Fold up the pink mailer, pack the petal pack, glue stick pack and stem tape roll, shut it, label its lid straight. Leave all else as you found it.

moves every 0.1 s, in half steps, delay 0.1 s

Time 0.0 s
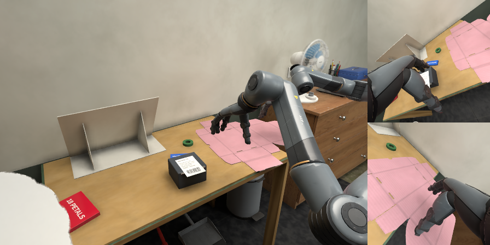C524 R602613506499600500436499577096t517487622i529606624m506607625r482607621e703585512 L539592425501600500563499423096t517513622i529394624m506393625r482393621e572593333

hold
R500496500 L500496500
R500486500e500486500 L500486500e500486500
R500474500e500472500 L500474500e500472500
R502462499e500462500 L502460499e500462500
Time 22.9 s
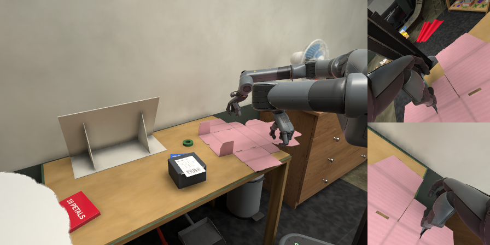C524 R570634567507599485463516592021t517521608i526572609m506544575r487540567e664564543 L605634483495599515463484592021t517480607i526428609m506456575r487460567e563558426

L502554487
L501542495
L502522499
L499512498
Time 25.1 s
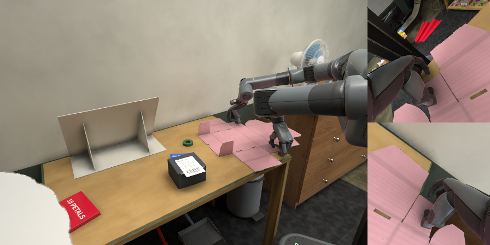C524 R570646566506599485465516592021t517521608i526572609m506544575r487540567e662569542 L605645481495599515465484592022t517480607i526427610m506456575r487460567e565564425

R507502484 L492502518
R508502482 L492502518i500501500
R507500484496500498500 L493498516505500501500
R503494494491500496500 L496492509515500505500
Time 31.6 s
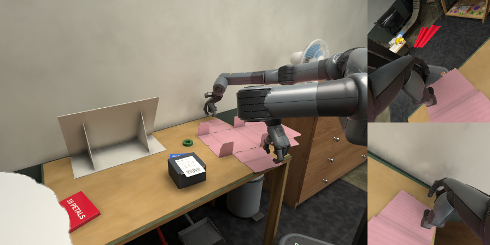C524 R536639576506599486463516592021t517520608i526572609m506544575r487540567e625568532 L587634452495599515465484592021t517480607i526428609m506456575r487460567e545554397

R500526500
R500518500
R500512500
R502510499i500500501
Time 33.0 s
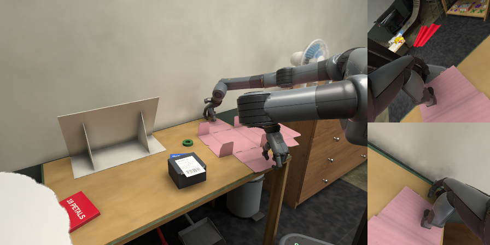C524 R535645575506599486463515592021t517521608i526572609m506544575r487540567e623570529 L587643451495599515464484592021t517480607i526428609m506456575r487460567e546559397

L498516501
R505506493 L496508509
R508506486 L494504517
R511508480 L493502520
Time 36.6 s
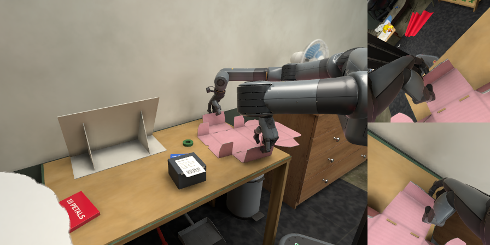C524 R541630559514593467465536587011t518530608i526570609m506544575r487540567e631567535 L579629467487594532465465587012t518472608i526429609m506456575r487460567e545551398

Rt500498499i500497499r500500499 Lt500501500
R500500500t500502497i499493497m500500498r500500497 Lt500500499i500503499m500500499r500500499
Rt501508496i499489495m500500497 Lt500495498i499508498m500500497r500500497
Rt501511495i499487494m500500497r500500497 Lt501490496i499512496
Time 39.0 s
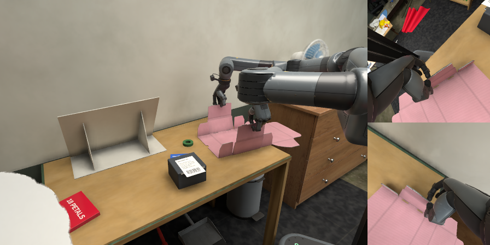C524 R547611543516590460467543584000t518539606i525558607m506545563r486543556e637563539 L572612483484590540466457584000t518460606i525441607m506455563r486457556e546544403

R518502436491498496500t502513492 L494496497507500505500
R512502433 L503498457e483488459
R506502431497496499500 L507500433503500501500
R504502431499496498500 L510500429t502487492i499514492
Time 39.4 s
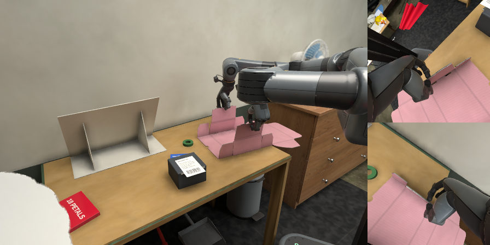C524 R550611528518588457467547582000t518538607i525558607m506545563r486543556e639564539 L572611478482588543466453581000t518460606i525442607m506455563r486457556e544542398

R506502434499496498500e490516492 L512502433500500500500
R507500436 L511502436
R507500452 L510500453500500500500
L506500478
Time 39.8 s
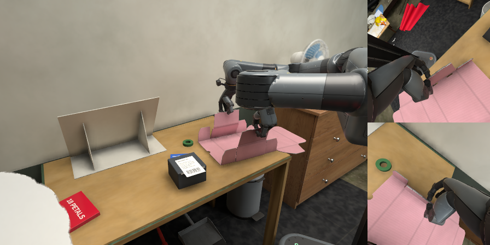C524 R551611516519588457466547582000t518538606i525558607m506545563r486543556e638567538 L573611466481588543465453581000t518459605i525442607m506455563r486457556e542542389

hold
R500500500
hold
Rt502514491i499488494
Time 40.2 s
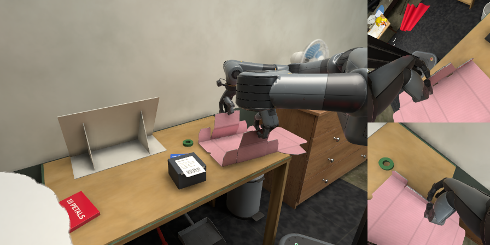C524 R551611515519588457466547581000t518538606i525558607m506545563r486543556e637567538 L574611464482588543465453581000t518459605i525442607m506455563r486457556e542542387

Rt502513492i499489495 Lt502489494i499512493
R500498500t501506497i500495498 L500498500t501495497i500506497
R500494500t500499500i500499500 L498494501t500501500i500500501
R500488500500498500500i500501500 L499486498500500500500t500501500i500499500
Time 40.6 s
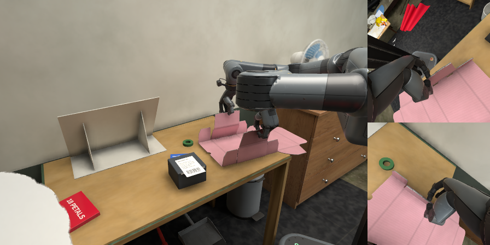C524 R551611515519588457466547581000t518538607i525558607m506545563r486543556e637567538 L574611464482588543465453581000t518460606i525442608m506455563r486457556e542542387

R501480502503498501500t500499500i500502500 L501480497497500499500t500501500i500498500
R498464508506498503500t500499499i500503500 L504466491494500497500t500501499i500498499
R493448516510500506500t500497499i500504500 L509450483491500496500t500503500i500497500
R493458516t500488500i501510501m500499505r500498505 L508458486492500498500t500513501i501490501m500501505r500502504
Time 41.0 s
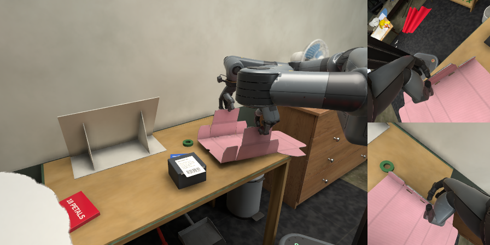C524 R551605516518590460464544583001t518535607i525561607m506545563r486543556e637565539 L574605463483590540464457583000t518463606i525439607m506455563r486457556e542539387

R497480506i501510502m500500506r500499505 L503480494t500513502i501488501m500502507r500501505
Ri500505502m500500506r500499505 Li501494501m500501508r500500506
Ri500500501m500500506r500499506 L498500501499500498500t500504500i500500501m500500506r500501506
Rm500500505 L500502500i500502500m500499504r500501505
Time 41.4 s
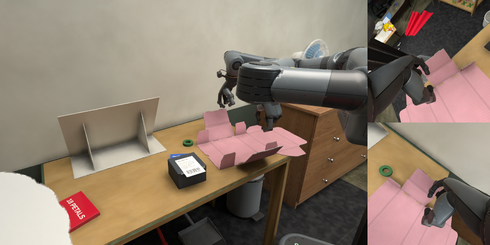C524 R550601517517591462464542584017t518524607i526570609m506544570r487541562e637562539 L575601461483591537464459584016t518475608i526429609m506457571r487458562e542537387

Rm500500504r500500504 Lm500500503
Rt499500500 L502500499
Rr500500501 Lm500500501r500500501
R502498499
hold
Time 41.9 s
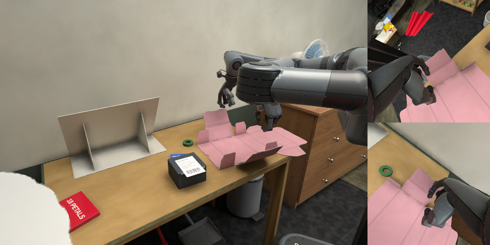C524 R550601517517591462464542584016t517524607i526569609m506544575r487540567e637562539 L575601461484591537464460584016t518476607i526431609m506456575r487460566e542537387

hold
hold
Rt500498502i500502503m500500501
Rt500492510i501511512m500502516
Rt500478515i502525515m500520538
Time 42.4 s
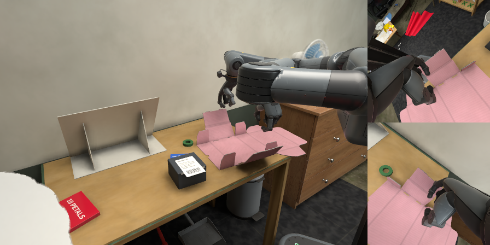C524 R551601517517591462464542584017t517524608i526570610m506544575r487540567e637562539 L575601461484591537464460584016t518476607i526431609m506456575r487460567e542537387

R500500500t500470512i503531509m500544545
Rt500473504i502520502m500553530
Ri501508500m500542511
Ri500505500m500523501
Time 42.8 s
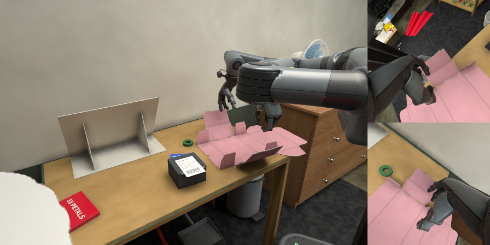C524 R551601517517591462464542584083t517494623i529602624m506584624r487540567e637562539 L575601461484591537464460584016t518476607i526431609m506456575r487460567e542537387

Rm500510499
hold
hold
Lt500502503i500498504m500500502
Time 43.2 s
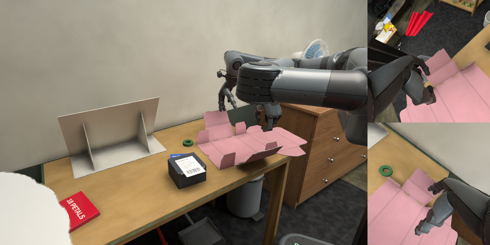C524 R550601517517591462464542584096t517488622i529605624m506607624r487540567e637562539 L575601461484591537464460584016t518476607i526431609m506456575r487460567e542537387

Lt499509511i501488513m500498517r500501509
Lt499523515i502474515m500479539r500492535
Lt500531511i502472510m500455545r498467551
Lt501525504i502479502m500446530r496441541
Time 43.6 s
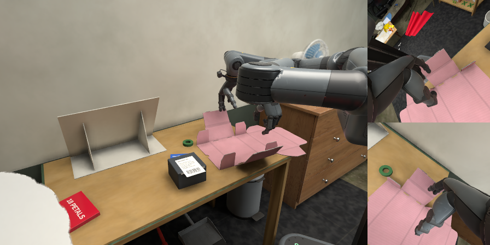C524 R550601517517591462464542584096t517488622i529605624m506607624r487540567e637562539 L575601461484591537464460584048t516492621i528410624m506446606r487458592e542537387

Li501490498m500458509r496447518
Lt500505499m500477500r497470503
Lr499485498
hold
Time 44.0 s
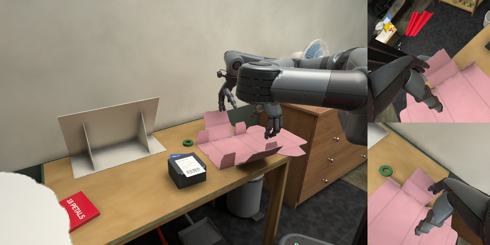C524 R550601517517591462464542584096t517488622i529605624m506607624r487540567e637562539 L575601461484591537464460584096t517512622i529394623m506395625r483399622e542537387

Rt500509502i500498501m500497500 Lt500493501i499506501m500502499r500499499
R491502496t500514502i499492501m500492500 L496506505t500490501i499509501m500505499r500504500
R482502492503500501500t500517501i499488500m500487500 L492514510503500501500t500491501i499508501r500505500
R475502489504500500500t500513500i499489500m500487500 L488518512t500493500i499506500m500506500r500505500
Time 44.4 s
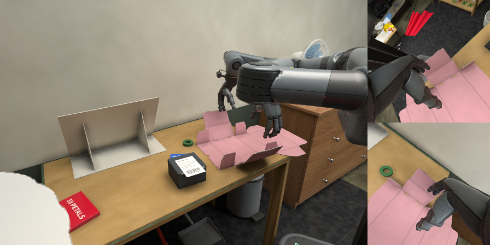C524 R549601517517591462464541584080t517501624i528596625m506599624r487540567e635562538 L574602462484591538464459584086t517503623i528403625m506397624r483398621e542538387

R475500489t500511500i499490500m500488500 L487518510t500494500i499506500m500506500r500505500
R476498491503500498500t500513500i499488500m500488500 L487516510503502501500t500494500i499505500m500506500r500505500e501502506
R476498491504500500500t500515500i499489500m500488500 L488516512504502502500t499493500i499506500m500506500r500505500
R475498489504500500500t500513500i499489500m500488500 L488516512504500502500t499492500i499506500m500506500r500505500
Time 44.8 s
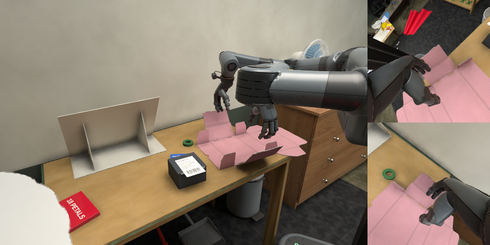C524 R544601515518592465465540585053t517514624i527583625m506585624r487540567e630561537 L572606464484591539465458583074t517496623i528409625m506404624r483404621e542539388

R476498491504500500500i499488500m500488500 L490516511504500502500t500493500i499505500m500506500r500505500
R476498491504500500500t500501500i499495500m500490500 L490516511t500495500i499506500m500505500r500505500
R476500491503500498500t500501500i499494500m500495500 L490518511503500501500t500496500i499505500m500505500r500505500
R476498491505500497500i500497500m500500499 L488518512505500501500t500496500i500505500m500505500r500505500
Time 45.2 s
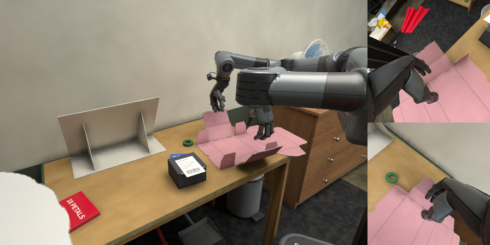C524 R539601513519593467465537586032t517523624i526572625m506571624r487540567e624560534 L569609467482590541465455582058t517489623i527416625m506411624r484410621e542540389

R476500491506500499500t501510498i499493499m500497499r500500498 L487516510i500505500m500505500r500505500
R475498489t500502499i500498499m500499500r500500499 L489516509504500502500t500497500i500505500m500505500r500505500
R475500489504500500500t500498500i500501500m500499501r500500501 L490516511504500502500t500497500i500505500m500505500r500505500
R476498491504500500500r500500501 L488516512504502502500t500497500i500505500m500505500r500505500
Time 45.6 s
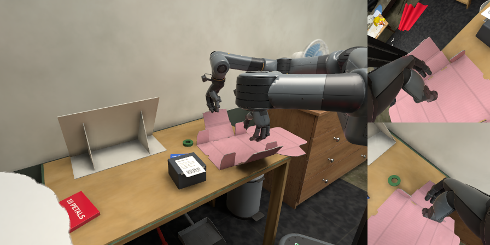C524 R533601511520593470466535587024t517528623i525567624m506569624r487540566e619559530 L567613469481588544466452581048t517485623i526423625m506417624r484417621e542542389

R476500491504500500500 L488516512t500497500i500505500m500504500r500505500
R475500489504500500500 L490518511503500501500t500497500i500505500m500504500r500505500
R475500489506500499500 L490518511505500501500t500497500i500505500m500504500r500505500
R475498489 L490516511t500497500i500505500m500504500r500505500
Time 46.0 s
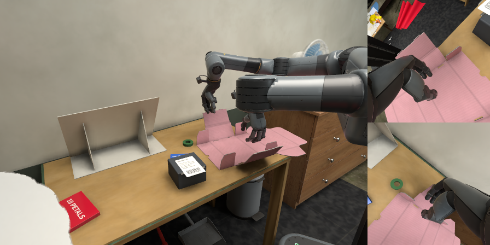C524 R528601509521594473466532588028t517524623i526569625m506569625r487540567e613557526 L564617472481587546466450580039t517481623i526429625m506423624r485423621e542545390

R476500491504500500500 L487516510504500502500t500497500i500505500m500504500r500505500
R477504493504502500500 L488516512504500502500t500496500i500505500m500504500r500505500
R476508491503502498500 L488516512504500502500t500496500i500505500m500504500r500505500
R476512491503500498500 L490518511504500502500t500496500i500505500m500504500r500505500
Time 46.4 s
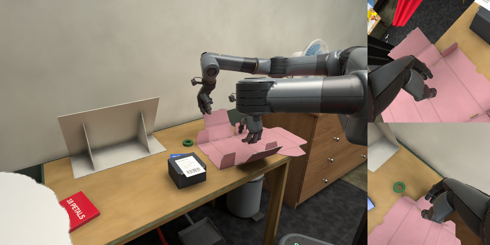C524 R523602507522595476467530589029t517524623i526569625m506569625r487540567e608556521 L562620475480585548467448579029t517477623i525435625m506428624r485429621e542547391

R479514492504500500500 L490518511t500496500i500505500m500504500r500505500
R482516492 L488516512504502500500t500496500i500505500m500504500r500505500
R484516493503500501500 L488516512505502501500t500496500i500505500m500504500r500505500
R488518495 L487516510504500502500t500496500i499505500m500504500r500505500
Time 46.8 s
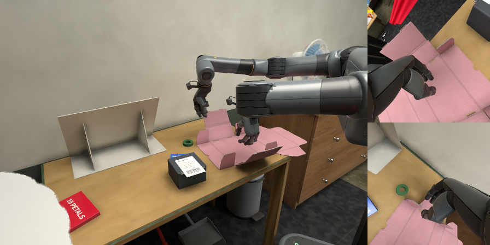C524 R518605505522595478467528590029t517524623i526569625m506569625r487540567e603555516 L559624477480584551468445577019t517473624i525441625m506433624r486435621e543549392

R488518495 L490516511504500502500t500496500i499505500m500504500r500505500
R491522496 L490518511t500496500i499505500m500504501r500505500
R491522496 L490518511503500501500t500496500m500504501r500505500
R494526497502500499500 L490516511503500501500t500495500m500505500r500505500
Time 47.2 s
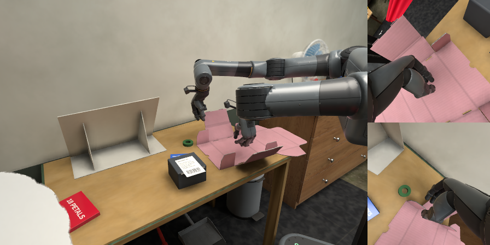C524 R515610504523595479467528590029t517524623i526569625m506569625r487540567e601556512 L557629480478582553469443576008t517468624i524448625m506439625r486442621e543552393

R494526497 L488516512504500502500t500495500m500506500r500505500
R495528496e501518490 L488516512t500495500m500506500r500505500
R497528499 L490516511t500495500m500506500
R498518501 L494510506t500495500m500505500
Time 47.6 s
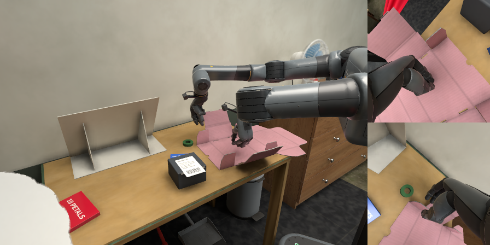C524 R515615504523595480467527590029t517524623i526569625m506569625r487540567e600558510 L554632482478581554470441575000t517462624i524448625m506445625r487448621e544553394

Lt500497499i500502499m500501499
L500500500t501490496i499507497m500503498
Lt501486495i499509497m500504498
R500500500 Lt500495499i500503499m500502500
